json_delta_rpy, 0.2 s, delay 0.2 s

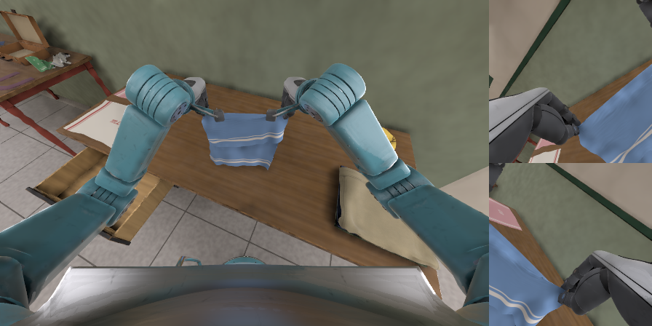R 518 -119 1103, 33 0 -94, 94 0 33, 0, tips 16 31 123, 21 45 124, 4 43 123. L 518 116 1102, 34 0 -94, -94 0 -34, 0, tips 14 -41 123, 22 -47 125, 5 -43 123. Base. Head 0 55. Camera 124 -1 1400, 57 0 -82, 0 -100 0

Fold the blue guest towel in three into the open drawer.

{"base": {"forward": -9.1, "left": 44.0, "turn_left": -1.2}}
